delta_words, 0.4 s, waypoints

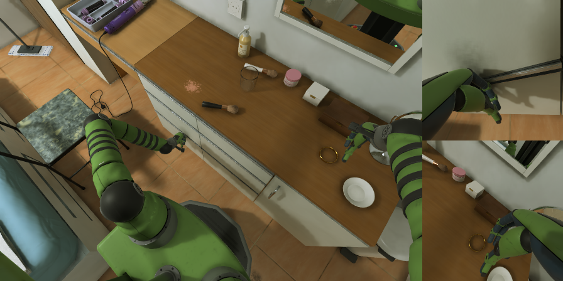R 416 660 268, -9 99 -14, 53 17 83, 44, tips 15 11 146, 23 70 144, 6 70 143. L -238 1288 587, 3 100 6, -27 7 -96, 5, tips 15 -31 146, 23 -51 144, 6 -52 144. Camera 1536, -3 90 43, 100 4 0

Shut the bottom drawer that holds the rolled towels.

R right 0 open 1t500499500m500501500 L left 5 up 4 near 4 tipleft 1 open 12t500507500i500494500m501487501
